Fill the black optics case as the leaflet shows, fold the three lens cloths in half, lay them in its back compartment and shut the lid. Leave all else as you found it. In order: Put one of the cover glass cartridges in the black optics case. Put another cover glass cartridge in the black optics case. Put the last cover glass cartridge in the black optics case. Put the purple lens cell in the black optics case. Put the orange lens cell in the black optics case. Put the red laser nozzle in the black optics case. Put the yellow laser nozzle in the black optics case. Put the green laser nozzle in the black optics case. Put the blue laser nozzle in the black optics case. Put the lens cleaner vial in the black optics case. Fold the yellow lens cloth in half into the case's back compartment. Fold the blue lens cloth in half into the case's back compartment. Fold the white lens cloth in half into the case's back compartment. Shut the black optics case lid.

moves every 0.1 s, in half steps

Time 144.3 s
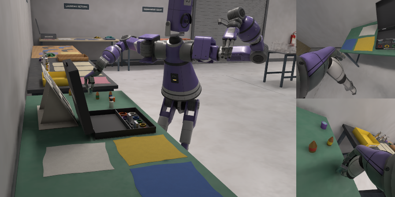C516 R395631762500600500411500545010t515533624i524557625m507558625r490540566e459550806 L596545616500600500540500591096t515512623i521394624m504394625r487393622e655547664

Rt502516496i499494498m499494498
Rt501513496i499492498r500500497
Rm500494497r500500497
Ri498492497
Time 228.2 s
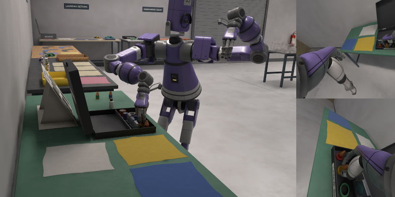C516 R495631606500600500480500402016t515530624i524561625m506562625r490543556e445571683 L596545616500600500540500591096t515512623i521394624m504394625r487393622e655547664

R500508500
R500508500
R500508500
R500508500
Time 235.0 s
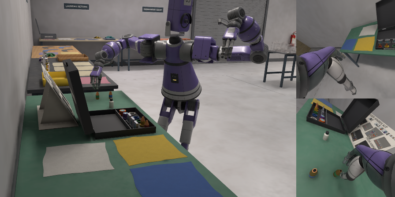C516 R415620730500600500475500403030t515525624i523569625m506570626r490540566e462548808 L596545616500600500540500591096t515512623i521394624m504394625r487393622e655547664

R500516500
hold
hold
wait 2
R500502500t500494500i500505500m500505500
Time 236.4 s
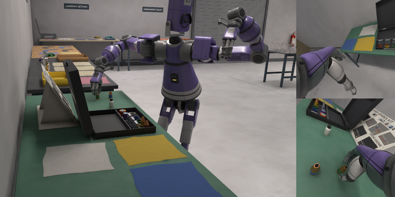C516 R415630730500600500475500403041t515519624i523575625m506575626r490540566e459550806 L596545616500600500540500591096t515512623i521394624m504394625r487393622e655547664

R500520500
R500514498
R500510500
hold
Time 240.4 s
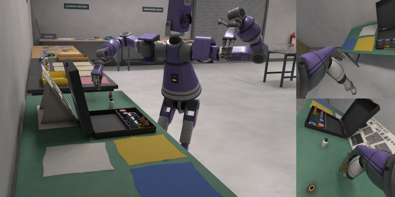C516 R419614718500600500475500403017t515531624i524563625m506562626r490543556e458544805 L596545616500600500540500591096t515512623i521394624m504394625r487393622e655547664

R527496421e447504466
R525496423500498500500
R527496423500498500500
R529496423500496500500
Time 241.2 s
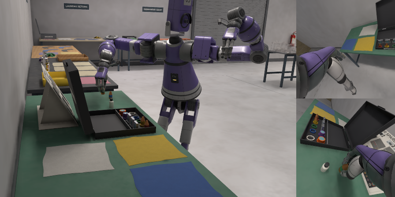C516 R431613686500600500479500402017t515531624i524563625m506562626r490543556e434549784 L596545616500600500540500591096t515512623i521394624m504394625r487393622e655547664

R546500436
R554500438
R558500442
R560500444500498500500
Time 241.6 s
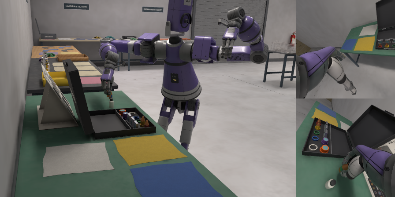C516 R443613673500600500479500402017t515531624i524563625m506562626r490543556e426553770 L596545616500600500540500591096t515512623i521394624m504394625r487393622e655547664

R560502444t502514496i499493498m499492497
R560502444
R558502446
R558500446e487514406
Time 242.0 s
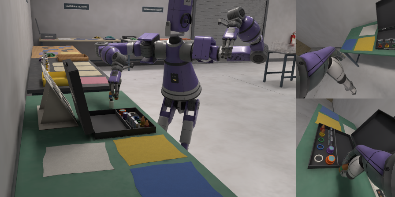C516 R456614661500600500480500402016t516531624i524563625m506561625r490543556e421558752 L596545616500600500540500591096t515512623i521394624m504394625r487393622e655547664

R560500444t501512497i499494498m500494498e492512400
R560500444t500510497i499495498m500495498e498512400
R560504446
R560502444i499495499
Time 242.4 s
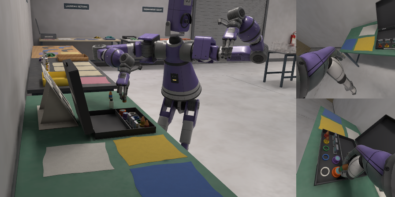C516 R468614649500600500480500402017t516530624i524563625m506561626r490543556e420561731 L596545616500600500540500591096t515512623i521394624m504394625r487393622e655547664

R558502442
R556502440
R552504438
R548506436e533506419
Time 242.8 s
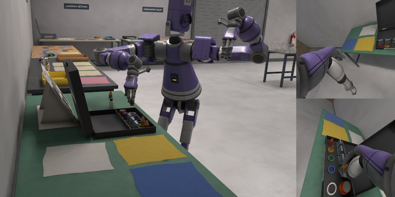C516 R480615636500600500480500402017t516530624i524563625m506561626r490543556e425565711 L596545616500600500540500591096t515512623i521394624m504394625r487393622e655547664

R544508434e535504425
R542512432t501511497e538508431
R534524443t501513497i499494498m500494498
R526534455t501514496i499493497m500493497
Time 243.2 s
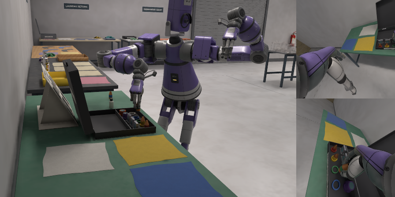C516 R488619623500600500480500402017t516531624i524563625m506562626r490543556e433567696 L596545616500600500540500591096t515512623i521394624m504394625r487393622e655547664

R515546471
R505548486i499493498
R502542496
R502532498t500512497i499494499m500494498
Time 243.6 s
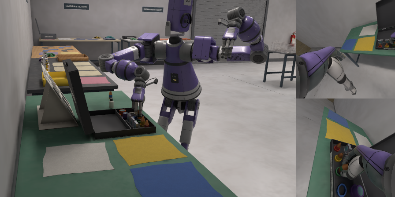C516 R490628620500600500480500402016t516531624i524562625m506561625r490543556e437572693 L596545616500600500540500591096t515512623i521394624m504394625r487393622e655547664

R500516500
hold
R500500500
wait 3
R500500500
R498502500
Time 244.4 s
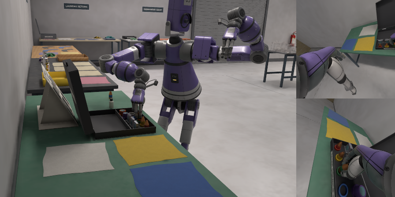C516 R490629620500600500480500402017t515530624i524562625m506562626r490543556e437574693 L596545616500600500540500591096t515512623i521394624m504394625r487393622e655547664

hold
R498502500
R500504500
hold
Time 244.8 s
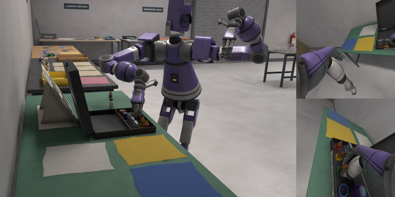C516 R489630620500600500480500402017t515530624i524562625m506562626r490543556e437574694 L596545616500600500540500591096t515512623i521394624m504394625r487393622e655547664

R500502500
hold
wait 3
R498502500
R498504500
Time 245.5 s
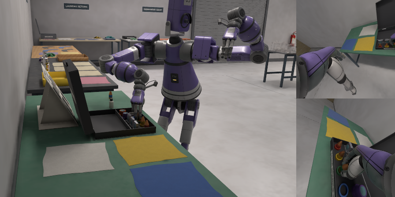C516 R489631620500600500480500402017t515530624i524562625m506562626r490543556e437574694 L596545616500600500540500591096t515512623i521394624m504394625r487393622e655547664

R500506502
R500508500e500498498
R500508500t502512497
R500508500
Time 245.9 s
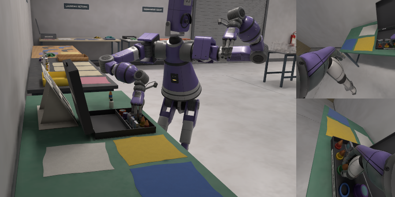C516 R489632620500600500480500402017t515530624i524562625m506562626r490543556e437574694 L596545616500600500540500591096t515512623i521394624m504394625r487393622e655547664

R500508500
R500508500t501510497i499495498m500495498
R500500500t501512497i498494498
hold
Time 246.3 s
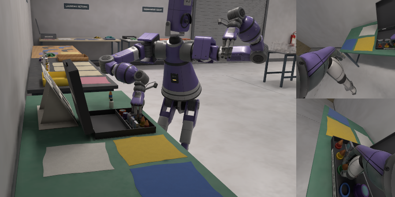C516 R489633620500600500480500402017t516530625i524562625m506561626r490543556e437575694 L596545616500600500540500591096t515512623i521394624m504394625r487393622e655547664

hold
Ri499494498
hold
hold
Rt500507498i500496499m500497499
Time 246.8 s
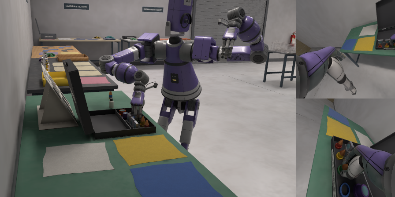C516 R489633620500600500480500402017t516530625i523562625m506561626r490543556e437575694 L596545616500600500540500591096t515512623i521394624m504394625r487393622e655547664

Rt500501500i500499500m500499500
Rt500499500i500501500m500501500
Rt500499500i499502500m500502500
Rt500498500i499502500m500502500
Rt500498500i500503500m500503500
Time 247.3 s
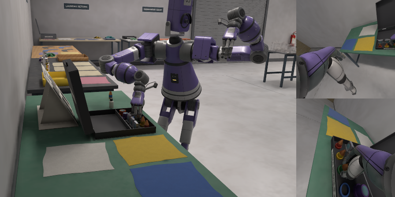C516 R489633620500600500480500402022t516528625i523565625m506564626r490543556e437575694 L596545616500600500540500591096t515512623i521394624m504394625r487393622e655547664

Rt500495500i500505500m500506500r500499503
Rt500497500r500499505
Ri500502500r500499505
Rr500499506
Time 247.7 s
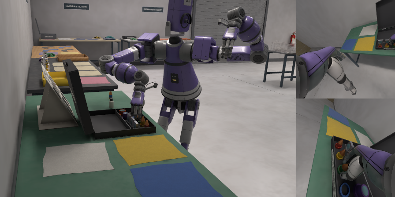C516 R489633620500600500480500402030t516524625i523569625m506569626r490541561e437575694 L596545616500600500540500591096t515512623i521394624m504394625r487393622e655547664

Rr500499505
Rm500500499r500499504
hold
Rt499500500
hold
R500496500
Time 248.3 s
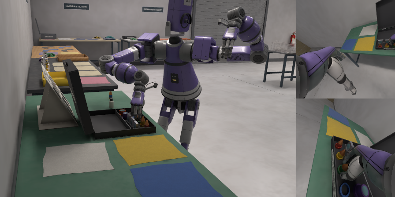C516 R489633620500600500480500402030t515524625i523569625m506569625r490540566e437575694 L596545616500600500540500591096t515512623i521394624m504394625r487393622e655547664

R500486500
R500472500
R500456500
R500446502
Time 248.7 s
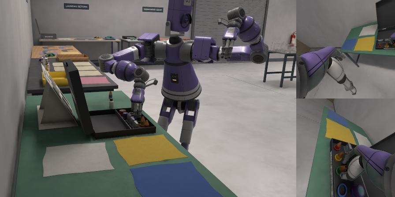C516 R489627620500600499480499402030t515524625i523569625m506569625r490540566e436572693 L596545616500600500540500591096t515512623i521394624m504394625r487393622e655547664

R496440508
R489442516e482464513
R479458535500498500500
R472478551502496500500
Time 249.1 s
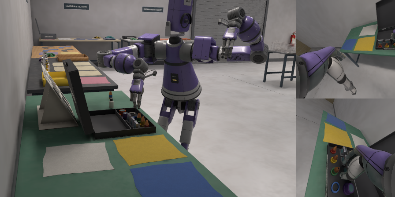C516 R487616624500600499480499402030t515524625i523569625m506569625r490540566e433566697 L596545616500600500540500591096t515512623i521394624m504394625r487393622e655547664

R466490561502494500500
R462498565500494500500
R458500570500494500500
R458500568502494500500
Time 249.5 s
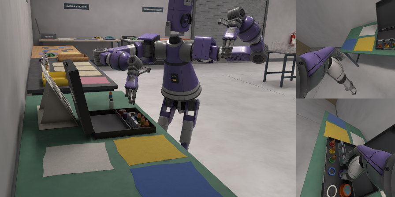C516 R479615638500600499484499401030t515524625i523569625m506569625r490540566e425565712 L596545616500600500540500591096t515512623i521394624m504394625r487393622e655547664

R456502568502492500500
R454504564502492500500
R450504564502492500500
R450502562500490500500
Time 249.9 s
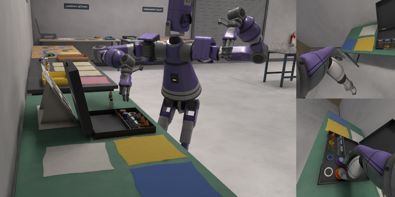C516 R469615652500600500490500400030t515524625i523569625m506569625r490540566e420563732 L596545616500600500540500591096t515512623i521394624m504394625r487393622e655547664

R450502562500490500500
R450502562500492500500
R448502562502492500500
R448504564502492500500
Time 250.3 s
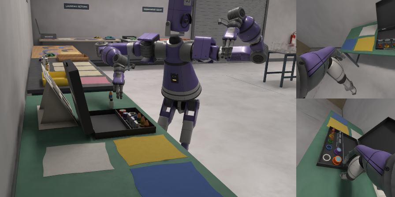C516 R458615665500600500497500400030t515524625i523569625m506569625r490540566e421558754 L596545616500600500540500591096t515512623i521394624m504394625r487393622e655547664

R448504564500490498500
R450504562500490498500
R448502562500492500500e535482583
R450502562500492500500e541486575
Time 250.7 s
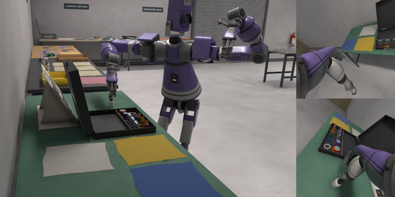C516 R447616678500600500504500400030t515524625i523569625m506569625r490540566e428553774 L596545616500600500540500591096t515512623i521394624m504394625r487393622e655547664

R454502562500492500500
R460504567
R474500569
R485502577502502500500
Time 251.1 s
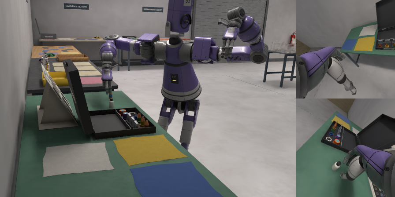C516 R439617692500600499507499400030t515524625i523569625m506569625r490540566e438548788 L596545616500600500540500591096t515512623i521394624m504394625r487393622e655547664

R491500580502504500500e562478564
R495500580502506500500e566482560
R497500580500506500500e574484559
R497502580500506500500e578486553
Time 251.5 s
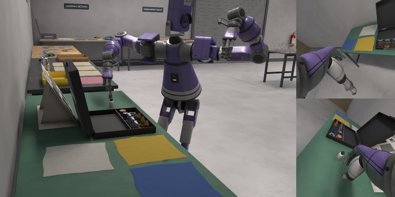C516 R438617710500600500503500400030t515524625i523569625m506569625r490540566e452544801 L596545616500600500540500591096t515512623i521394624m504394625r487393622e655547664

R497500580500506500500e580492547
R497500578502506500500e577498539
R495500580502506500500
R495504574
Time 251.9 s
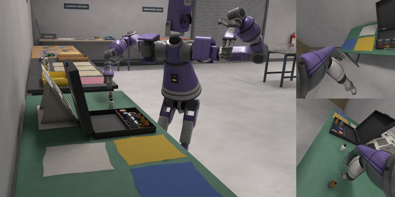C516 R437617727500600500499500400030t515524625i523569625m506569625r490540566e470543811 L596545616500600500540500591096t515512623i521394624m504394625r487393622e655547664

R498514552500504498500
R497522534
R499526514
R498522504e488492496
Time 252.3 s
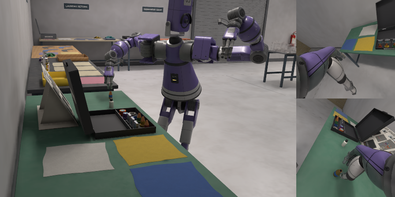C516 R437620735501600499497499400030t515524625i523569625m506569625r490540566e476545813 L596545616500600500540500591096t515512623i521394624m504394625r487393622e655547664

R500512500e490488496
Re496494498
hold
hold
hold
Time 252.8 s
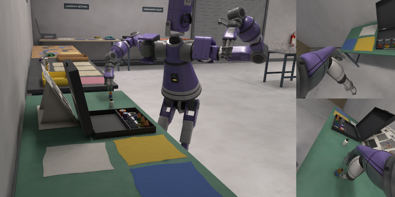C516 R437622735500600500497500400030t515524625i523569625m506569625r490540566e475544813 L596545616500600500540500591096t515512623i521394624m504394625r487393622e655547664

R500504500t500496499i500504500m500504500
R500508500t500494499i500506500m500506500
R500514498500500502500t500495500
R500518498e486494493
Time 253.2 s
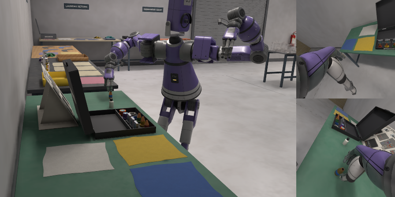C516 R437624735500600500497500400041t515519624i523574625m506575625r490540566e474544812 L596545616500600500540500591096t515512623i521394624m504394625r487393622e655547664

R500522500e480488489
R500526500502500500500e480488493
R500526500e482500493
R500526500e486506497
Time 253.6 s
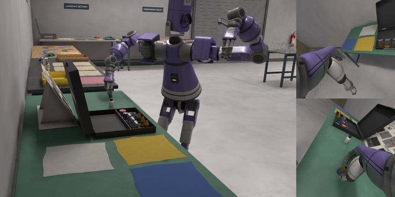C516 R436630735500600501497501400041t515519625i523575625m506575625r490540566e470542811 L596545616500600500540500591096t515512623i521394624m504394625r487393622e655547664

R500524500e488508496
R500520500
R500514500
R500510500
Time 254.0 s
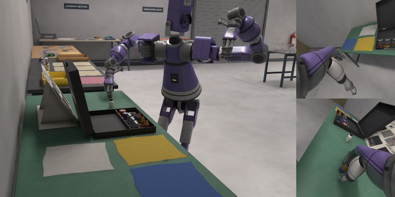C516 R437633735500600501497501400041t515519625i523575625m506575625r490540566e468544810 L596545616500600500540500591096t515512623i521394624m504394625r487393622e655547664

hold
hold
hold
Rt500507500i500495500m500496500
hold
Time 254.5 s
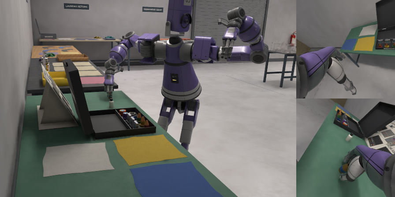C516 R437634735500600501497501400036t515522625i523572625m506573625r490540566e467544810 L596545616500600500540500591096t515512623i521394624m504394625r487393622e655547664

Rt500507500i500495500m500496500
Rt500506500i500495500m500496500
Rt500505500i500495500m500496500
Rt500505500i500495500m500496500
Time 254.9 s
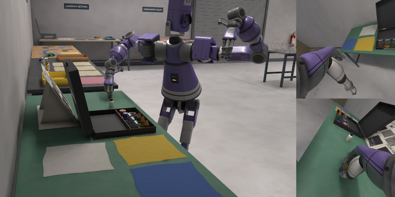C516 R437634735500600501497501400024t515528625i523566625m506568625r490540566e467544810 L596545616500600500540500591096t515512623i521394624m504394625r487393622e655547664

Rt500500499i500495500m500496500
Ri500495500m500496500
Rt500499500i500497500m500496500
Rt500499500i500501500m500496500
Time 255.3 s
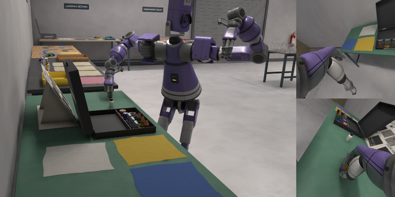C516 R437634735500600501497501400021t514527624i524562626m506564625r490540566e467544810 L596545616500600500540500591096t515512623i521394624m504394625r487393622e655547664

Rm500496500
Rm500496500
Rt501504499i500497499m500500499
Rt501508499i500495499m500498499r500500498
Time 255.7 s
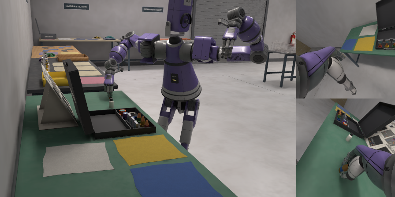C516 R437634735500600501497501400020t515528624i524563625m506562625r490540566e467544810 L596545616500600500540500591096t515512623i521394624m504394625r487393622e655547664

Rm500499499r500500497
Rm500497499
Rt500508498i499496499m500496499r500500497
Rt501509497i499495498m500496498r500500497
Rt501510497
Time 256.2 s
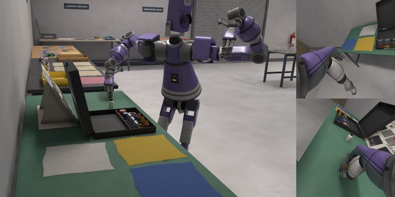C516 R437634735500600501497501400017t515529624i524562625m506562625r490540561e468544810 L596545616500600500540500591096t515512623i521394624m504394625r487393622e655547664

Rt501511497i499494498m500495498r500500497
Ri499494499
Rr500501497
hold
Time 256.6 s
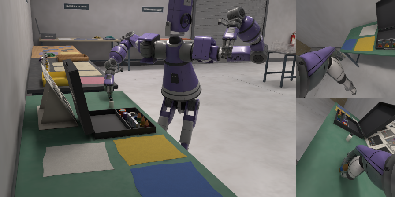C516 R437634735500600501497501400017t515529624i524561625m506561625r490541558e467544810 L596545616500600500540500591096t515512623i521394624m504394625r487393622e655547664

Rt501512497m500494498
Ri499493498r500501499
hold
Rr500501499
Rt501513497r500501499
hold
R500494500
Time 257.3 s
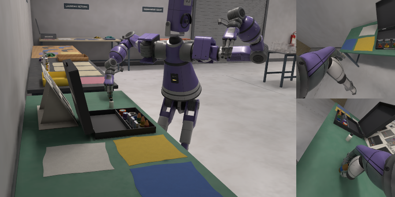C516 R437634735500600501497501400017t515529624i524561626m506561625r490543556e468544810 L596545616500600500540500591096t515512623i521394624m504394625r487393622e655547664

R500484500t501514496
R500470500i498492497
R500454502
R500444498
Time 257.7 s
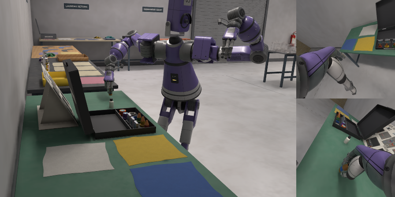C516 R436626735500600501497501400017t515530624i524561625m506561625r490543556e471542811 L596545616500600500540500591096t515512623i521394624m504394625r487393622e655547664

R502438490
R503444476500496500500
R503458462500494500500
R504474444500494500500
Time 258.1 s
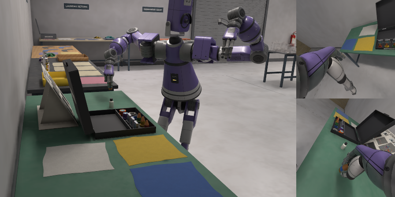C516 R437615729499600501500501400017t515530624i524561625m506561625r490543556e471537810 L596545616500600500540500591096t515512623i521394624m504394625r487393622e655547664

R506490432500492500500
R507496422498490498500
R507498418498490498500e420506455
R507498418498492500500e422512451
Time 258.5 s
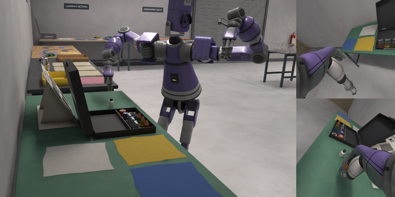C516 R438615712500600501507501400017t515530624i524561625m506561625r490543556e455536802 L596545616500600500540500591096t515512623i521394624m504394625r487393622e655547664

R507498422498492500500
R509498422498492500500
R511498422500492500500
R517498425
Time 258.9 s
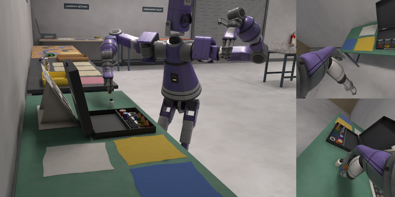C516 R441614695500600501512500401017t514530624i524561625m506561625r490543556e440540790 L596545616500600500540500591096t515512623i521394624m504394625r487393622e655547664

R525498429498500502500
R536500433498504502500
R544500432498506500500
R548500434500508500500
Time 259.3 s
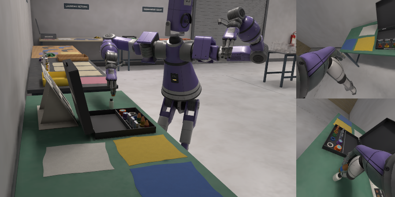C516 R449614681500600500509500400017t514530624i524561625m506561625r490543556e430547777 L596545616500600500540500591096t515512623i521394624m504394625r487393622e655547664

R550500436500510500500
R550500436498510500500
R548500438498510500500
R550500436500510500500
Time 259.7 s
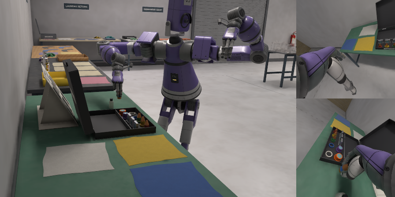C516 R459614667500600500502500400017t514530624i524561625m506561625r490543556e422557759 L596545616500600500540500591096t515512623i521394624m504394625r487393622e655547664

R548502436500510500500
R548502436500508500500e492538396
R550502436500508500500
R550502436500510500500
